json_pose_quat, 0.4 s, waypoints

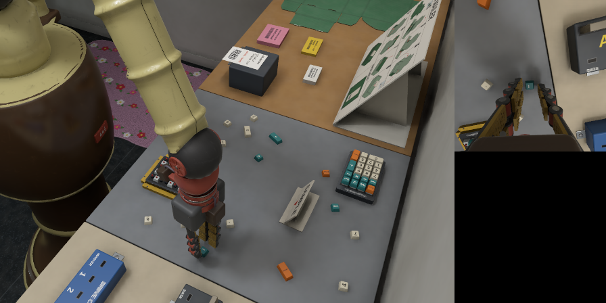R 546 -230 41, -1 1 -100, -36 -93 0, 27. Base. Camera 708 -622 779, -18 65 -74, 96 27 0
{"arm": {"position": [0.546, -0.230, 0.041], "rotation": [0.003, -0.983, 0.182, 0.005], "gripper": 0.027}, "base": [0.000, 0.000, 0.000]}

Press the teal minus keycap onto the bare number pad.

{"arm": {"position": [0.546, -0.230, 0.039], "rotation": [0.002, -0.983, 0.183, 0.002]}}
